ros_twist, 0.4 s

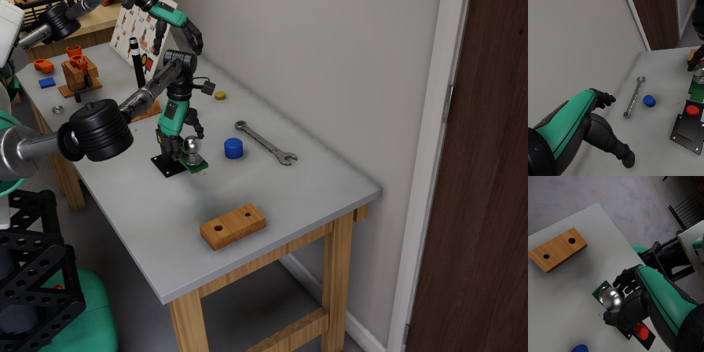R 545 -144 162, 38 17 -91, -83 -36 -42, 51, tips 15 14 124, 21 80 126, 4 80 125, -12 80 121, -27 82 110. L 601 115 302, 0 0 -100, -90 43 0, 96, tips 15 12 123, 21 -106 124, 4 -106 125, -13 -107 122, -28 -104 102. Base. Camera 286 -1305 946, 29 74 -61, 92 -39 -4

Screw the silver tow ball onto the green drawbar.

right_twist: {linear: {x: 0.000, y: 0.000, z: 0.000}, angular: {x: 0.00, y: 0.00, z: -0.03}}
right_gripper: {position: 0.043}
right_thumb: {thumb_x: 0.001, thumb_y: 0.014, thumb_z: 0.000}
right_index: {index_x: 0.000, index_y: -0.012, index_z: 0.000}
right_middle: {middle_x: 0.000, middle_y: -0.012, middle_z: 0.000}
right_ring: {ring_x: 0.000, ring_y: -0.013, ring_z: 0.000}
right_little: {little_x: 0.000, little_y: -0.008, little_z: -0.002}
left_twist: {linear: {x: 0.000, y: 0.000, z: 0.000}, angular: {x: 0.00, y: 0.00, z: 0.00}}
left_gripper: {position: 0.096}
left_thumb: {thumb_x: 0.000, thumb_y: 0.000, thumb_z: 0.000}
left_index: {index_x: 0.000, index_y: 0.000, index_z: 0.000}
left_middle: {middle_x: 0.000, middle_y: 0.000, middle_z: 0.000}
left_ring: {ring_x: 0.000, ring_y: 0.000, ring_z: 0.000}
left_little: {little_x: 0.000, little_y: 0.000, little_z: 0.000}
cmd_vel: {linear: {x: 0.000, y: 0.000}, angular: {z: 0.000}}
